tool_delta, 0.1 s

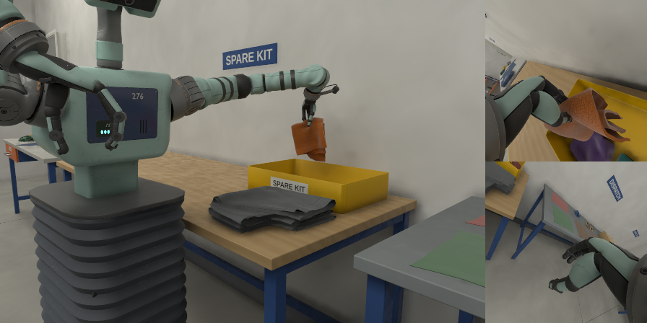R -196 47 443, 9 100 1, 99 -9 12, 47, tips 13 10 105, 18 69 105, 4 69 105. L 269 80 1423, 7 100 -4, 32 -6 -95, 0, tips 0 -26 103, 17 -34 102, 3 -42 107. Base. Camera 349, 0 16 99, 100 0 0

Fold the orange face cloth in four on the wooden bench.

R500500500500500500499t500500500i500500500m500500500 L497501496503498512500t516465485i497516490m501515491 B500500500
